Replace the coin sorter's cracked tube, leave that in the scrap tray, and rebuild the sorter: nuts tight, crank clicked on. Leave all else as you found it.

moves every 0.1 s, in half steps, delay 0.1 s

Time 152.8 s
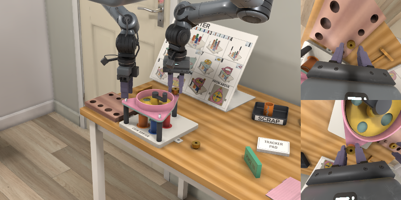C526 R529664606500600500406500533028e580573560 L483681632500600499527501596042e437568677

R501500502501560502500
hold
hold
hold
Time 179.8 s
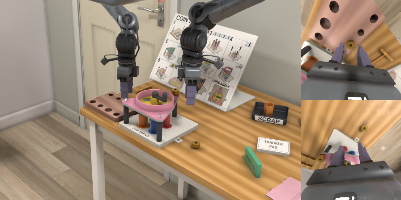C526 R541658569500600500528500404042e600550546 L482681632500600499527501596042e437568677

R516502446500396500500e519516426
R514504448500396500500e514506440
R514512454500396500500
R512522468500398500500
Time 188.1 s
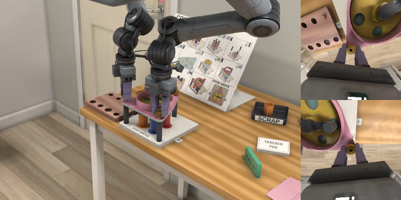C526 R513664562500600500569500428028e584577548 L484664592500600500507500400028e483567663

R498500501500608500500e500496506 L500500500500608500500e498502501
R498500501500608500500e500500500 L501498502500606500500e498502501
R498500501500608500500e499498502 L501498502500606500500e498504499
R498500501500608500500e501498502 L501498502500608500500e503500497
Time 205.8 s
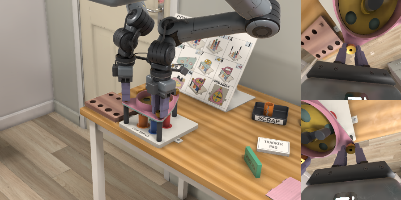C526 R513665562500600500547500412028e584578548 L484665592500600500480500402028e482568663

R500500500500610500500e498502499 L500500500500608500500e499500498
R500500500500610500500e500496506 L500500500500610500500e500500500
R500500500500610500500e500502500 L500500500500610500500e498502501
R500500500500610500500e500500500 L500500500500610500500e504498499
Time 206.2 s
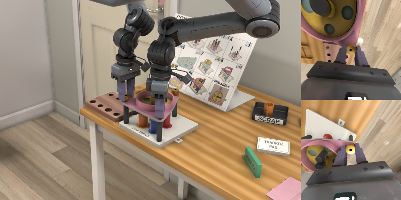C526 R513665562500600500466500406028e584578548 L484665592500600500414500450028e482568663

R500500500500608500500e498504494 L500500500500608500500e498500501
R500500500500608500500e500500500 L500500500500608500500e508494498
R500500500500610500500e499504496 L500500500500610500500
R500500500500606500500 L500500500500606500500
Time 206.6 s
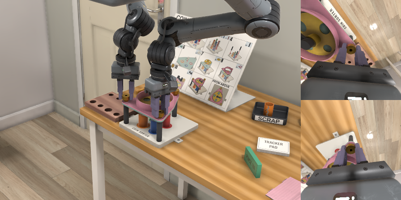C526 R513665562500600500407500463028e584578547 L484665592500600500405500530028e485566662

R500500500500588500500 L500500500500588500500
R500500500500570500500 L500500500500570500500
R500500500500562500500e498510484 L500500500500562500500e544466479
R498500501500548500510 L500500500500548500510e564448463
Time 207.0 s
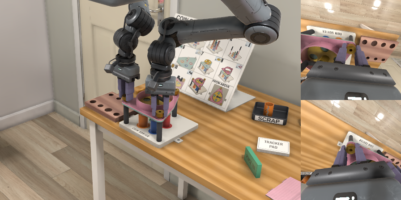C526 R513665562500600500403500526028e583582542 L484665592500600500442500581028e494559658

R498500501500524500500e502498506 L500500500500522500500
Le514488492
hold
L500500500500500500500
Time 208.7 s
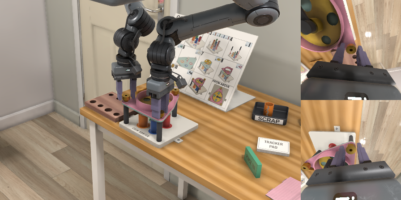C526 R513665562500600500463500407038e584570558 L484665592499600500412499452038e475573663

R501500502500392500500e497488518 L500500500500390500500
R500500500500392500500e500500500 L500500500500392500500
R499500498500392500500e500498500 L499500498502392499500e472520497
R500500500500392500500e501502498 L500500500502392499500e493508498
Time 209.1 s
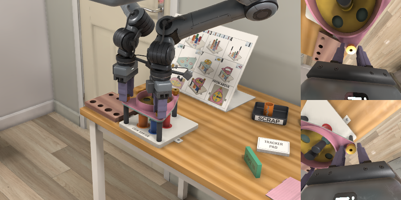C526 R513665562500600500544500410038e583568561 L483665592500600500476500403038e468578663

R502500501500390500500e500500500 L502500501500390500500e496504501
R500500500500390500500e500500500 L500500500500390500500e494504502
R498500501500390500500e501500498 L498500499500392500500e502500499
R499500498500392500500e501498502 L499500498500392500500e499502498
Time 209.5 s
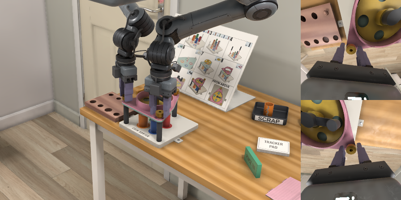C526 R513665562500600500596500473038e583568561 L484665592500600500557500418038e468578663

R502500499500392500500e501500498 L500500500500392500500e502500499
R501500502500390500500e502498499 L500500500500390500500e506496500
R500500500500392500500e502498499 L500500500500390500500e502500499
R500500500500392500500e501500498 L501500502500392500500e502502499
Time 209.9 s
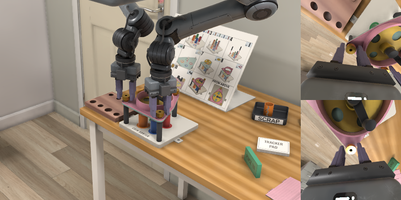C526 R513665562500600500585500553038e583568561 L484665592500600500599500487038e468578663

R498500499500390500500e501498502 L500500500500392500500e499502498
R500500500500390500500e501500498 L500500500500390500500e506498498
R500500500500392500500e502498499 L500500500500390500500e504498499
R500500500500392500500e502498499 L500500500500392500500e504498499
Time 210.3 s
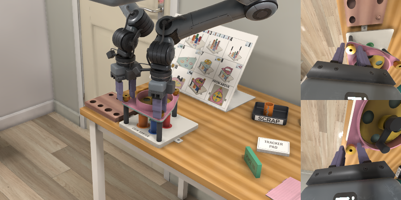C526 R513665562500600500518500598038e583568561 L484665592501600500576500565038e468578663

R500500500500390500500 L500500500500392500500e499502498
R500500500498392501500 L500500500500392500500e500502500
R501498502500396500500 L500500500500394500500e492506500
R500500500500418500500 L500500500500418500500
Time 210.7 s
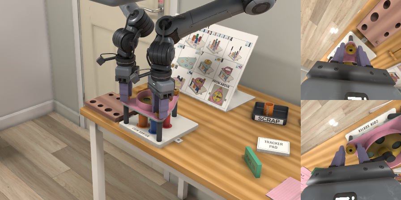C526 R513665562500600500440500580038e581563567 L484665592500600500504499600038e468578663

R499500498500442500500 L498500499500442500500
R500500500500454500500 L500500500500454500500
R498500501500456500500e483474534 L502500499500456500500
R498500501498460501500e454444571 L501500502500460500500
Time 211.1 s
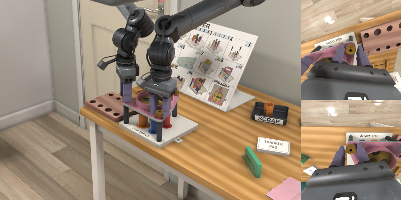C526 R513665562500600500413500549038e578558573 L484665592500600500464500593038e464581662

R500500500498478501500e459448561 L499500502500478500500
R502498501500494500500
hold
hold
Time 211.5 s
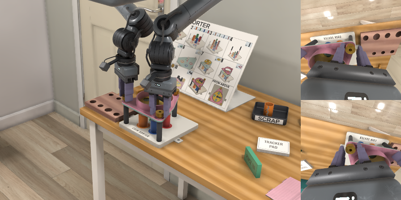C526 R513665562500600500408500540038e573552581 L484665592500600500455500589038e463582662

R498502501500500500462 L498500501500500500462
hold
R500500500
hold
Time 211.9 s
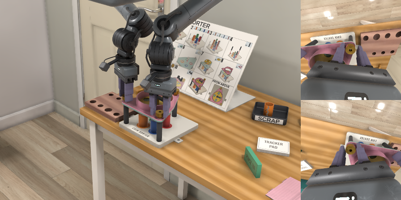C526 R513665562500600500408500540028e573552581 L484665592500600500455500589028e463582662

hold
hold
R500500500500512500500 L500500500500510500500
R499500502500552500500 L500500500500552500500e520486505
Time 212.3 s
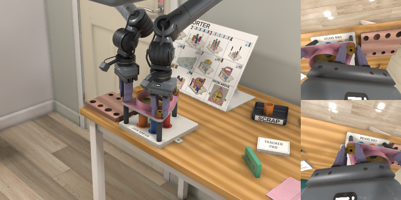C526 R513665562500600500410500544028e573552580 L484665592500600500458500591028e463582662

R499500502500590500500e533538455 L500500500500590500500
R497500503500606500500e553570414 L500500500500606500500
R499500502500610500500e549590386 L500500500500608500500
R498500501500610500500e530570408 L500500500500608500500
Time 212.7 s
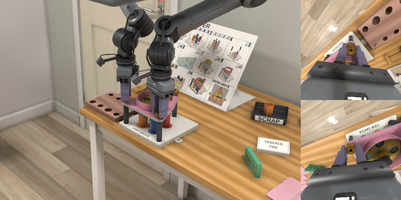C526 R513665562500600500464500593028e583566563 L484665592500600500532500595028e471576663

R500500500500610500500 L500500500500610500500
R500500500500610500500 L500500500500610500500
R500500500500610500500 L500500500500608500500e541470497
R500500500500608500500e501520473 L500500500500608500500
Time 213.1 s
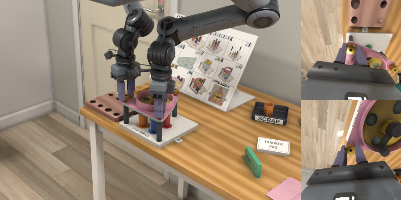C526 R513665562500600500555500584028e584574552 L484665592500600500595500530028e479570663

R500500500500608500500 L500500500500610500500e518486497
R500500500500610500500 L500500500500610500500e502498499
R500500500500610500500e498512484 L500500500500608500500e500500500
R500500500500608500500e497504497 L500500500500608500500e496504501
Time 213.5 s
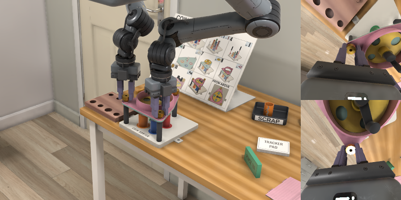C526 R513665562500600500599500516028e584578547 L484665592500600500586500449028e481568663

R500500500500608500500e500498506 L500500500500610500500e500498500
R500500500500610500500e498502499 L500500500500610500500e500500500
R500500500500610500500e496506493 L500500500500608500500e500500500
R498500501500608500500e499500504 L500500500500608500500e502498499
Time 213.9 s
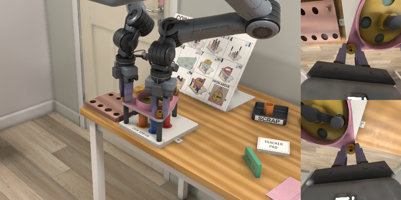C526 R513665562500600500584500445028e584578546 L484665592500600500530500405028e481568663

R498500501500608500500e498496507 L500500500500610500500e498502501
R498500501500610500500e499498504 L500500500500610500500e504498499
R498500501500610500500e498502499 L500500500500608500500e500500500
R498500501500610500500e498502501 L500500500500608500500e500500500
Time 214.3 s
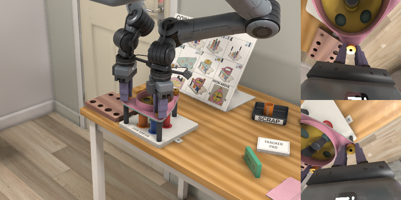C526 R513665562500600500516500401028e584578547 L484665592500600500449500414028e481568663

R498500501500610500500e500498506 L500500500500610500500e502498499
R498500501500608500500e498502501 L500500500500610500500e498502501
R498500501500608500500e499502502 L500500500500610500500e502498499
R498500501500610500500e500502500 L501500502500608500500e500500500
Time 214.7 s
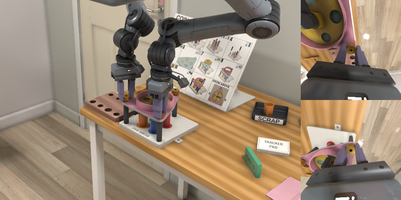C526 R513665562500600500437500422028e584578547 L484665592500600500402500480028e482568662

R498500501500610500500e499498504 L501500502500608500500
R498500501500608500500e499504496 L501500502500610500500e529478494
R498500501500606500500 L501500502500606500500
R498500501500590500500 L501500502500588500500
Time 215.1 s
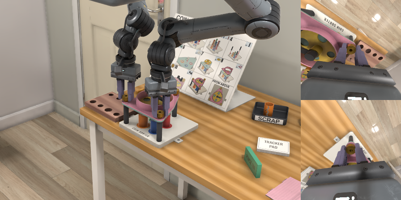C526 R513665562500600500400500499028e584580545 L484665592500600500422500562028e487565661

R499500502500574500500 L501500502500574500500
R499500502500568500500e497512482 L500500500500570500500e556458472
R500500500500554500510 L500500500500556500510e575442458
R500500500500532500509 L500500500500532500509
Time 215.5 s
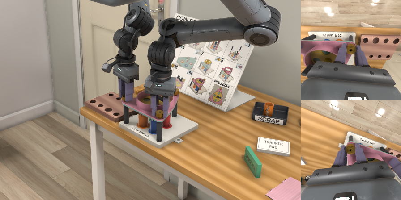C526 R513665562500600499406500533029e583582542 L484665592500600500449500586029e497556656

hold
hold
hold
L500500500
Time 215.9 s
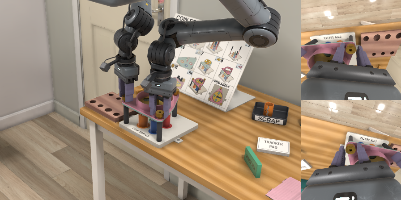C526 R513665562500600499408500539037e583583541 L484665592500600500454500589038e499555655

R500500500
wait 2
R500500500500500500503 L500500500500500500503
hold
R500498500500498500500 L500498500500498500500
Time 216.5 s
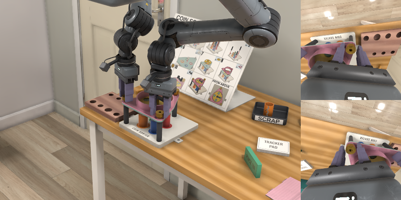C526 R513665562500600499408500540037e583583541 L484665592500600500455500589038e499555655

R500494500500492500500e508488512 L500494500500492500500
R500486500500482500500e509476531 L500486500500484500500
R501478502500474500500e509466545 L500478500500474500500
R500472500500468500500e508460552 L500472500500468500500
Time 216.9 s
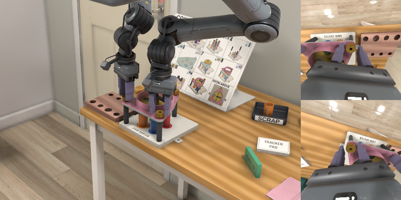C526 R513662562500600500404500528040e584578547 L484662592500600500444500583041e498554657

R500470500500464500500e505456555 L500470500500464500500
R505472495500464500500e507454548 L495472505500464500500
R511474487500464500500e513458530 L489474512500464500500e483496519
R517476481500464500500e519466507 L482476518500464500500e463508531
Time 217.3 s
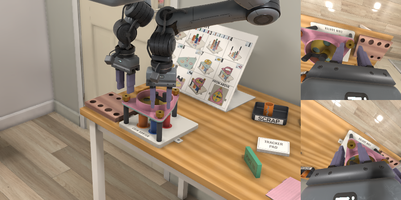C526 R514656561500600500400500501040e586568557 L483656593500600500424500564041e496552660

R524476475498464501500 L476478525500466500500e444514543
R525476472498466501500 L473478529500466500500e435516543
R527478471500466500500 L471478529500464500500e441508540
R527480471500464500500 L473478529500464500500e452494534
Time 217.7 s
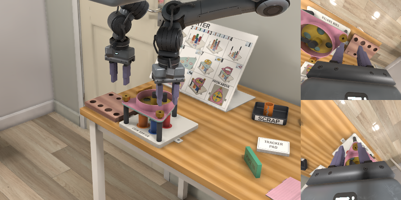C526 R520651555500600500404500474040e592562554 L477651599500600500409500541041e482555670

R528480473500466500500 L475478528500466500500e461486530
R523482477500472500500 L479482522502472501500e469490523
R514488484500480500500 L483488515501482502500e477492513
R508494492500488500500 L491494507500490500500e488494510
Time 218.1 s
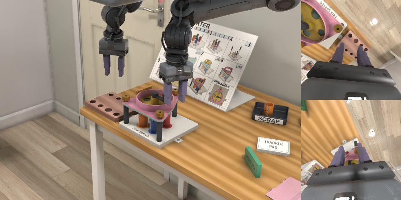C526 R525647550500600500412500453040e597557549 L472647604500600500402500521041e475552675

R503498497 L495498505e497498503
Le500498500
R500500500
hold
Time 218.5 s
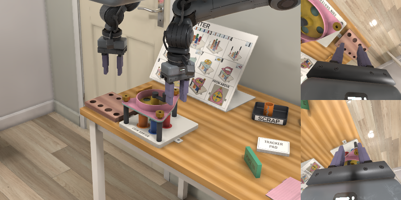C526 R525646549500600500413500451040e597557548 L471646605500600500402500519041e474552675

hold
hold
hold
hold
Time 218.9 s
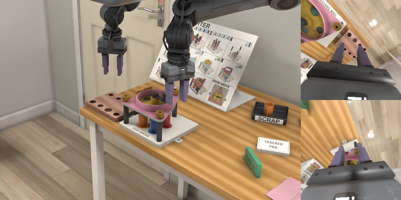C526 R525647549500600500413500452040e597557548 L471646605500600500402500519041e474552675

hold
hold
hold
hold
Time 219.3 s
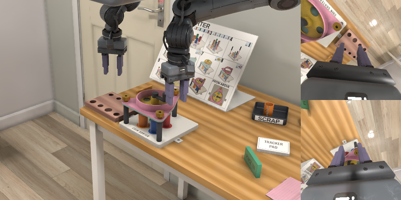C526 R525647549500600500413500452040e597557548 L471646605500600500402500519041e474552675

done
